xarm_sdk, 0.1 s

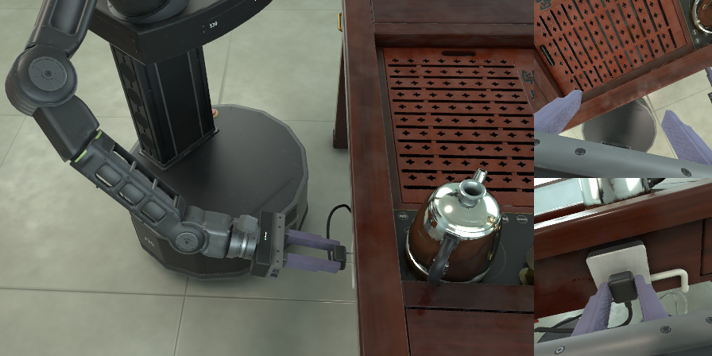R 626 -245 670, 75 60 -26, 62 -78 -1, 33. L 526 90 1060, 0 0 -100, 0 -100 0, 110. Camera 914 -696 1507, -46 46 -76, 74 67 -3
right.set_servo_cartesian([625.9, -245.5, 670.2, -178.1, -74.9, 36.6])
right.set_gripper_position(257)
left.set_servo_cartesian([526.0, 89.8, 1059.8, -179.9, 0.1, 0.0])
left.set_gripper_position(850)

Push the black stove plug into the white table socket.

right.set_servo_cartesian([627.8, -244.2, 671.3, -178.3, -75.2, 36.8])
right.set_gripper_position(161)
left.set_servo_cartesian([525.8, 90.1, 1060.0, -180.0, 0.1, 0.0])
